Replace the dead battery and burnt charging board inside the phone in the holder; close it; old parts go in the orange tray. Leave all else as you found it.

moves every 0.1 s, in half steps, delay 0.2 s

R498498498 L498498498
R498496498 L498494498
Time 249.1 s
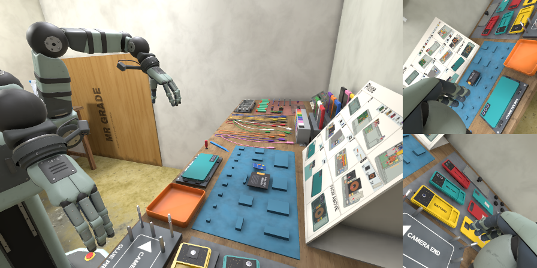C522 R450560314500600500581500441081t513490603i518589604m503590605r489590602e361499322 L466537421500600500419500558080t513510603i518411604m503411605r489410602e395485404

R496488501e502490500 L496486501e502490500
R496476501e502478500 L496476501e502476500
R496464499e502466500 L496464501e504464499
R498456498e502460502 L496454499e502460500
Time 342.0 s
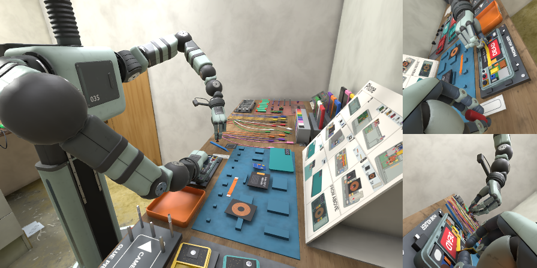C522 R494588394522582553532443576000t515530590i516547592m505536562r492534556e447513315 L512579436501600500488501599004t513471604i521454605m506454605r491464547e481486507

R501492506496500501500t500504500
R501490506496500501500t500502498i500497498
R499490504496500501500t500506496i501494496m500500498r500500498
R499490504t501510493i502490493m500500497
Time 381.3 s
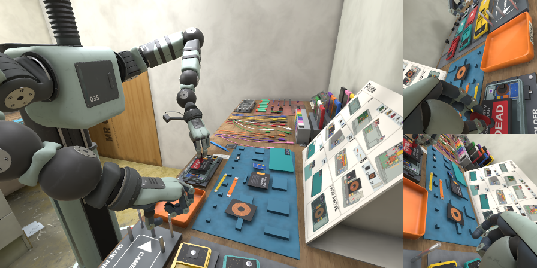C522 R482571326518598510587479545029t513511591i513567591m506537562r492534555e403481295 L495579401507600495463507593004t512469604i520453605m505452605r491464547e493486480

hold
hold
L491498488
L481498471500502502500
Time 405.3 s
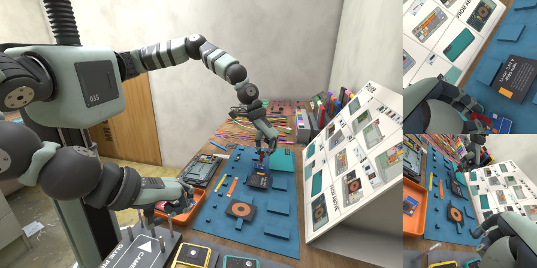C522 R482571326519598510587479545029t513511591i513567591m506537562r492534555e403481295 L547581399485599505424485564005t512470605i519452605m505453606r491464547e497494461

L498520498503500505500
L498522500
L497518503
L497510505500500500500
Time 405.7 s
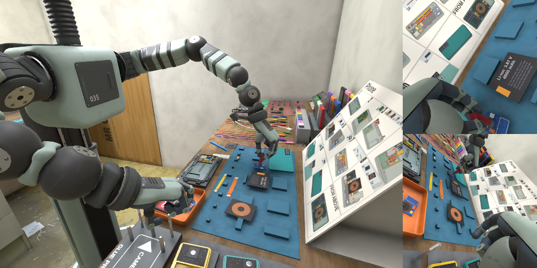C522 R482571326519598510587479545029t513511591i513567591m506537562r492534555e403481295 L546584399482598506425482563005t512470605i519452605m505453606r491464547e497496458

hold
L498492502
L500482500
L500474500
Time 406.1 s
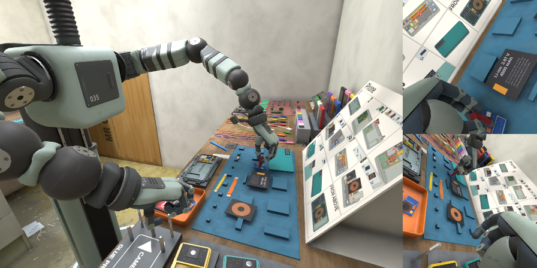C522 R482571326519598510587479545029t513511591i513567591m506537562r492534555e403481295 L546585399482598507425482563005t512470605i519452605m505453606r491464547e497497458

L498472502
hold
L498492502
hold
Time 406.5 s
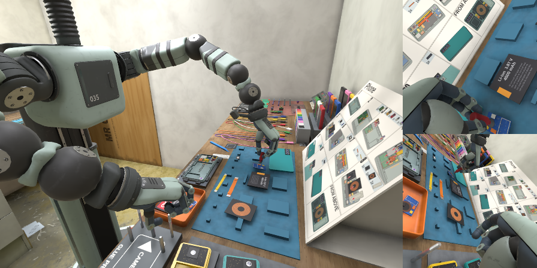C522 R482571326519598510587479545029t513511591i513567591m506537562r492534555e403481295 L546581399482598507425482563005t512470605i519452605m505453606r491464547e496494459

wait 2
L498510502500500502500
L500522502
L498526502500500502500
L497520503
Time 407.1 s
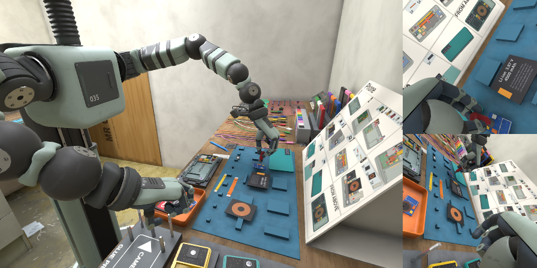C522 R482571326519598510587479545029t513511591i513567591m506537562r492534555e403481295 L546582399481598507425481563005t512470605i519452605m505453606r491464547e497496458

L495510503
hold
L498494502
L500488502
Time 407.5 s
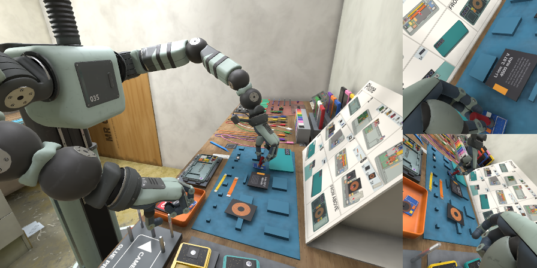C522 R482571326518598510587479545029t513511591i513567591m506537562r492534555e403481295 L546586399481598507425481563005t512470605i519452605m505453606r491464547e497497457

L500484502
L498482502
L498480502
L498480502
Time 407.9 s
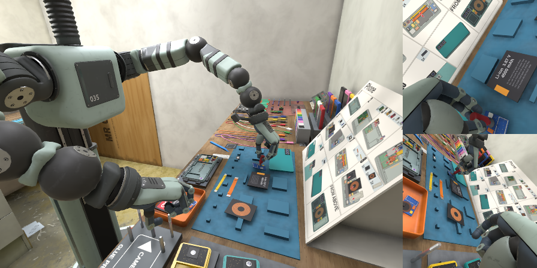C522 R482571326519598510587479545029t513511591i513567591m506537562r492534555e403481295 L546583399481598507425481563005t512470605i519452605m505453606r491464547e497496457

L498486502t501490497i499504499
hold
hold
hold
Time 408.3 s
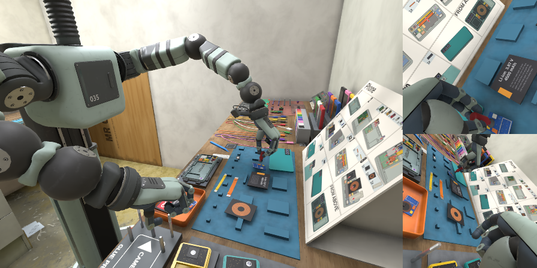C522 R482571326519598510587479545029t513511591i513567591m506537562r492534555e403481295 L547580399481598507425481563005t512470605i519452605m505453606r491464547e496494458

L498510502
L498518502
L498520502498500500500
L497516503
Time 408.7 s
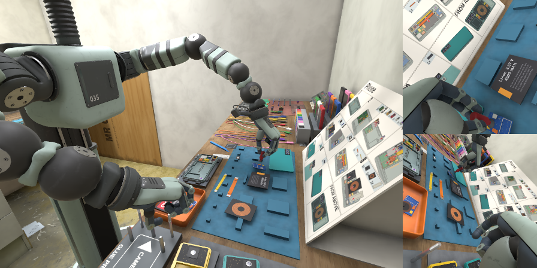C522 R482571326519598510587479545029t513511591i513567591m506537562r492534555e403481295 L546582399480598507425480563005t512470605i519452605m505453606r491464547e497495457

L497514505e502518502
L495512505e502516502
Le502512500
L497502503
